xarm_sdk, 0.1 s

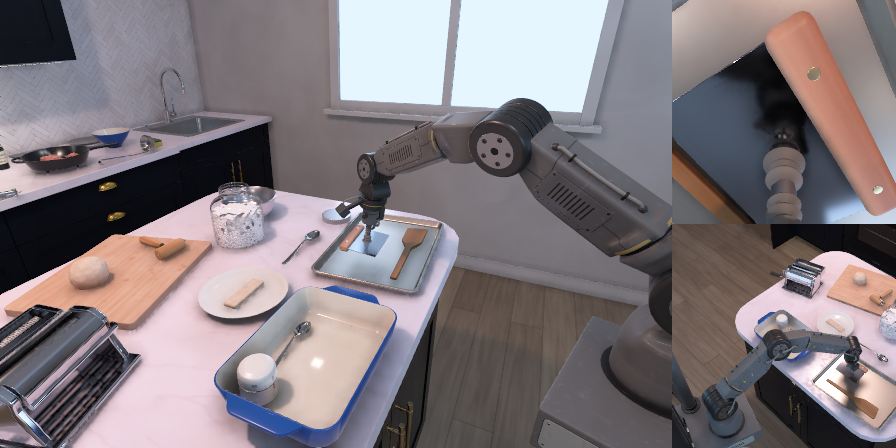R 680 -30 59, 10 4 -99, 99 5 10, 0. Base. Camera 103 678 542, 63 -65 -43, -72 -69 -2
arm.set_servo_cartesian([680.4, -29.7, 58.6, 174.2, -2.1, 93.3])
arm.set_gripper_position(0)
base.move(0.0, 0.0, 0.0)

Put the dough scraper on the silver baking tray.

arm.set_servo_cartesian([703.8, -71.8, 44.1, 173.9, -2.1, 93.3])
base.move(-0.1, 0.2, 0.0)
